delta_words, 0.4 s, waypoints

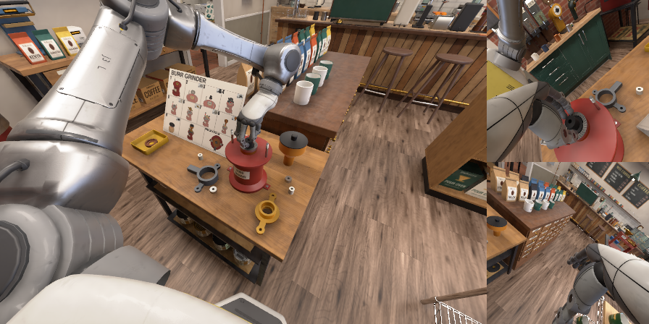R 499 102 76, 0 100 0, 42 0 91, 104, tips 9 -10 133, 25 112 135, 7 113 135, -11 113 131. L 18 349 448, -1 100 1, 66 0 75, 30, tips 15 -27 135, 26 -74 135, 7 -74 135, -11 -43 71. Base. Head 25 45. Camera 545, 0 71 70, 100 0 0

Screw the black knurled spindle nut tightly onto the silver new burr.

R right 0 L left 2 ccw 54 open 1t500500499i500499500m500499500r500500500 B500500500
